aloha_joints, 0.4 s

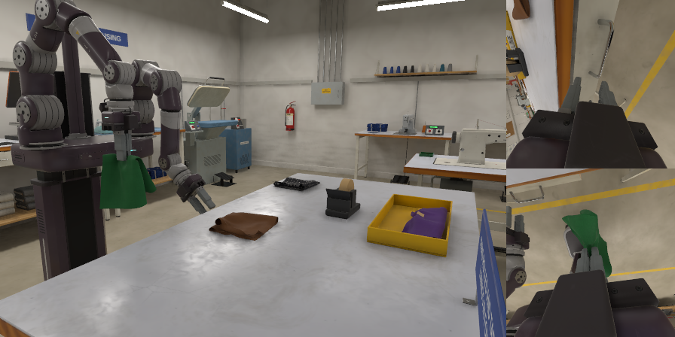R joints -8 1 30 106 0 44 5, 382 -142 1046, -1 0 -100, 6 -100 0, 6. L joints -16 31 62 94 17 -53 -89, 454 128 831, 72 3 -69, -69 -1 -72, 36. Torso joints 741. Base. Camera 1203 -777 1195, -52 83 -19, 85 53 0
[-0.285, 0.533, 1.086, 1.639, 0.297, -0.923, -1.547, 0.38, -0.146, 0.019, 0.516, 1.845, -0.002, 0.770, 0.091, 0.07, 0.741, 0.000, 0.000, 0.000]

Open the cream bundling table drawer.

[-0.391, 0.672, 1.113, 1.520, 0.383, -1.018, -1.510, 0.38, -0.147, 0.019, 0.516, 1.845, -0.002, 0.771, 0.091, 0.06, 0.741, 0.000, 0.000, 0.000]
